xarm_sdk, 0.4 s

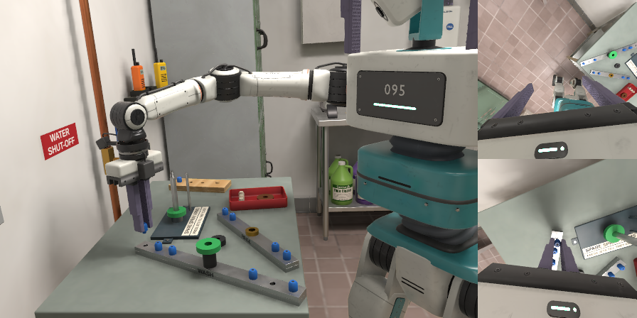R 587 -337 74, 0 0 -100, -89 -46 0, 16. L 381 206 456, 0 -1 -100, 29 -96 1, 128. Base. Camera 787 524 459, -46 -85 -27, -87 49 -6
right.set_servo_cartesian([586.7, -336.9, 73.9, 180.0, -0.3, -62.5])
right.set_gripper_position(105)
left.set_servo_cartesian([381.1, 205.8, 455.6, 179.7, 0.2, 17.0])
left.set_gripper_position(850)
base.move(0.0, 0.0, 0.0)

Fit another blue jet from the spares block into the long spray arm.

right.set_servo_cartesian([588.2, -336.7, 60.9, 179.9, -0.3, -62.5])
right.set_gripper_position(0)
left.set_servo_cartesian([381.4, 205.6, 455.5, 179.7, 0.2, 17.0])
